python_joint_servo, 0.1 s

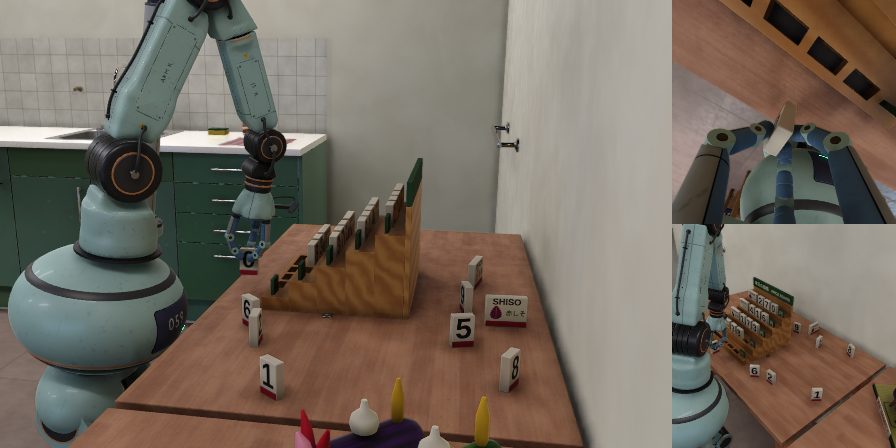R joints -44 13 143 4 26 126, 147 206 897, -18 0 -98, 7 -100 -1, 17, tips 0 -22 147, 11 7 145, -12 8 146. Torso joints 275. Base. Camera 613 -1229 1333, -18 96 -24, 98 18 0
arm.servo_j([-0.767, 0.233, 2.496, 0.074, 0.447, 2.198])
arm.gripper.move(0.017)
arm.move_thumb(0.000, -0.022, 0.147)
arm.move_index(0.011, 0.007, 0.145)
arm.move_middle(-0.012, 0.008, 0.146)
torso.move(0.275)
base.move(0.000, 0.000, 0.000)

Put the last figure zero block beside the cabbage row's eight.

arm.servo_j([-0.749, 0.177, 2.480, 0.023, 0.509, 2.102])
arm.gripper.move(0.002)
arm.move_thumb(0.000, -0.016, 0.145)
arm.move_index(0.008, 0.005, 0.144)
arm.move_middle(-0.006, 0.003, 0.142)
